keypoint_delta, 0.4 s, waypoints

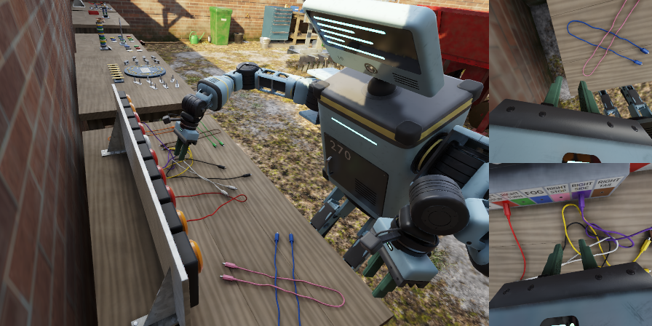R -208 587 871, -27 94 -20, -59 0 81, 32. L 297 457 287, -8 100 -1, -5 1 100, 32. Base. Camera 686, 5 57 82, 100 -9 0

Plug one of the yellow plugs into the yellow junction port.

R504584500495500511509500485 L500500500 B500500500
